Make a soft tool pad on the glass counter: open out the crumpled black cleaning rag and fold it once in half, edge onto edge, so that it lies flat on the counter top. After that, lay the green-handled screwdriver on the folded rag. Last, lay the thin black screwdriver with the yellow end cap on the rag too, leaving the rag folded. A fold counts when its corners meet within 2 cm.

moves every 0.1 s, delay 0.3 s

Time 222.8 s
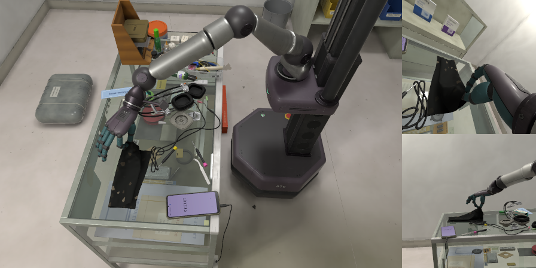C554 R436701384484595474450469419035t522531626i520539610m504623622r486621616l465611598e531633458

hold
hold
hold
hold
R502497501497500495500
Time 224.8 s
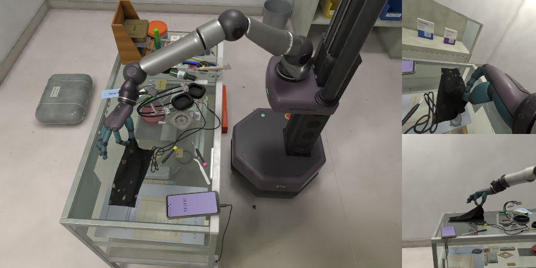C554 R438698384509590458442471424035t522531626i520539610m504623622r486621616l465611598e526638462

R525502500e514482502
R524504500
R522505501
R520506501
R517507501500500501500
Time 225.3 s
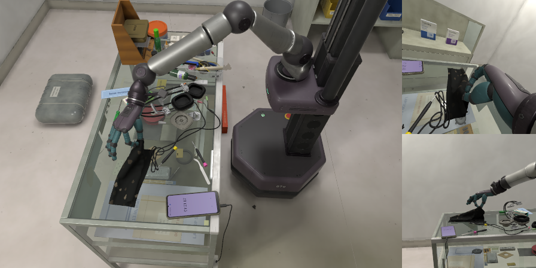C554 R447699383509590458442471424035t522531626i520539610m504623622r486621616l465611598e531631463

R512509501
R504509500501500502500
R496510500
R491510500501500502500
R489509500501500502500
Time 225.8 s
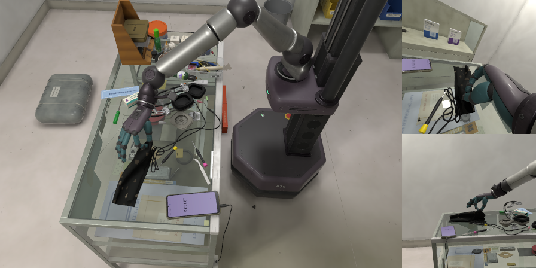C554 R453702383508591459442470424035t522531626i520539610m504623622r486621616l465611598e533628465

R492506500
hold
hold
R500499501
hold
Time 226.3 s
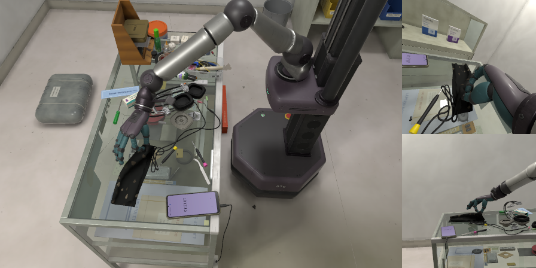C554 R449706383506591460443470424035t522531626i520539610m504623622r486621616l465611598e530631463

hold
R500499501
R497500501501500501500
R493502500
R490504500501500502500
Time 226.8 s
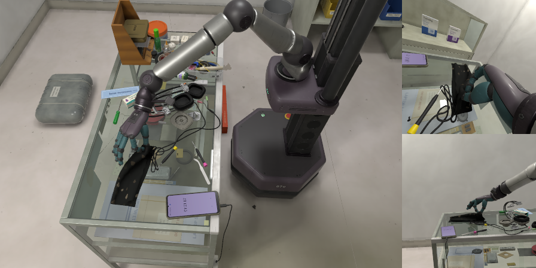C554 R449706383506591460443470424035t522531626i520539610m504623622r486621616l465611598e530631463

R488505500501500502500
R488504500501500503500
R488504500501500503500
R489504500501500503500
R489504500502500503500
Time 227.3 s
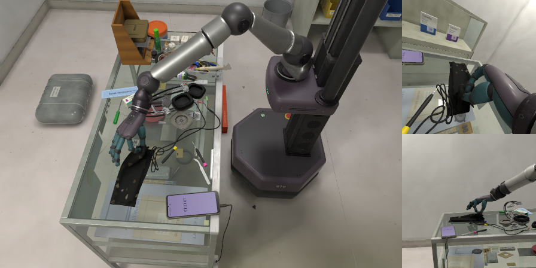C554 R445708383504592461443470423035t522531626i520539610m504623622r486621616l465611598e528634462

R489504500502500503500
R489505500502500503500
R489504501502500504500
R490505501
R493503500501500503500
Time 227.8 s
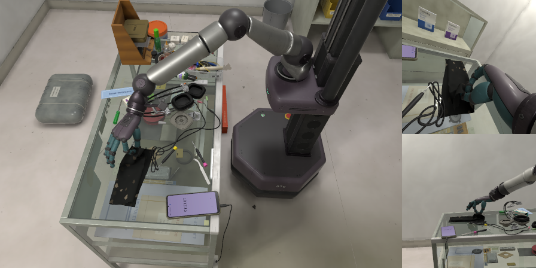C554 R440710383501593464445470422035t522531626i520539610m504623622r486621616l465611598e526638460

hold
hold
hold
R501499501
hold
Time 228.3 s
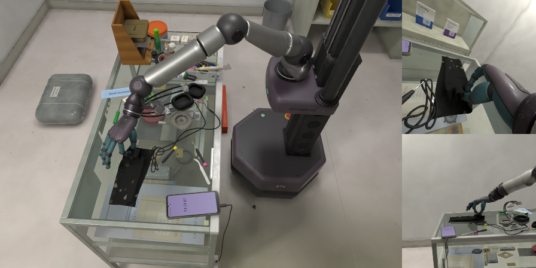C554 R437711383498594465446470422035t522531626i520539610m504623622r486621616l465611598e525640460

R501499502
R501499504501501500500
R501498507501502499500
R500498509502503499500
R500497509502503499500
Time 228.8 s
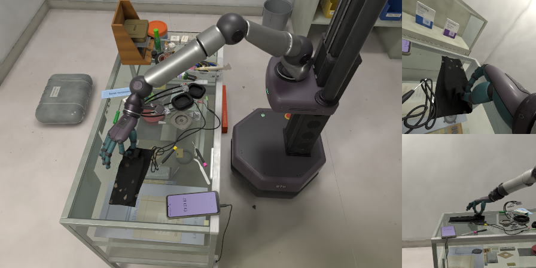C554 R437711383498594465446470422035t522531626i520539610m504623622r486621616l465611598e525640460

R500497509502503499500
R500497510502502499500
R500498510502502499500
R500498510502502498500
R501499507501502499500
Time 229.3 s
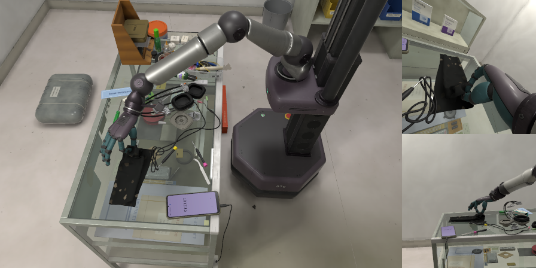C554 R437711386498595468442472423035t522531626i520539610m504623622r486621616l465611598e526638460

hold
hold
hold
hold
Rt500490499i500509506
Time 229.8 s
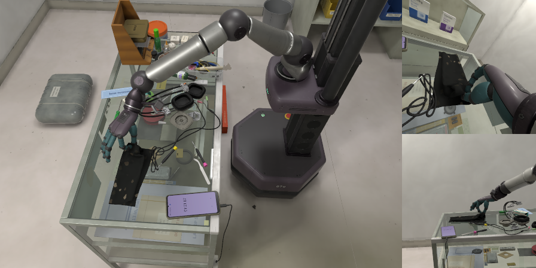C554 R437711388499595469440474424035t522531626i520539610m504623622r486621616l465611598e527637460

Rt500495499i500510506
Ri500510506
Ri500511505
Ri500511505
Ri501511505
